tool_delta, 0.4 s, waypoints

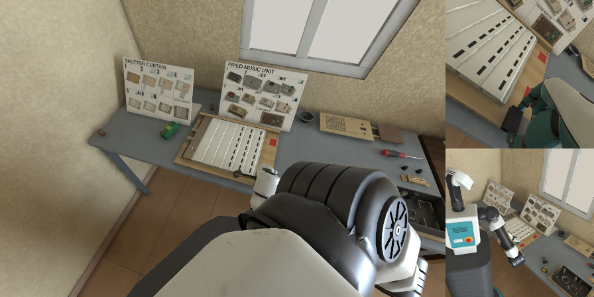R 153 711 336, -1 100 -2, 30 2 95, 21, tips 14 22 124, 15 72 125, 6 45 62, -10 43 56, -22 42 51. Base. Head -42 54. Camera 1542, 0 81 59, 100 0 0

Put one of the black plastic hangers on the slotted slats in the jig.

R511503524498500499485t501518496i502482496m500500500r500500500l500500500 B500500500
